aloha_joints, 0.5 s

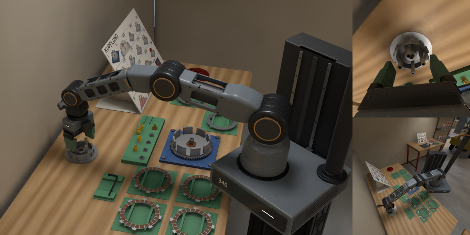R joints 61 73 44 0 64 18, 359 -548 57, -1 1 -100, -98 -19 0, 80. Torso joints 591. Base. Camera 1065 645 1088, -58 -59 -56, -73 68 4
[1.071, 1.269, 0.763, -0.001, 1.120, 0.306, 0.85, 0.591, 0.000, 0.000, 0.000]

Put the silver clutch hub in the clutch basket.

[1.071, 1.308, 0.741, -0.001, 1.102, 0.306, 0.85, 0.591, 0.000, 0.000, 0.000]
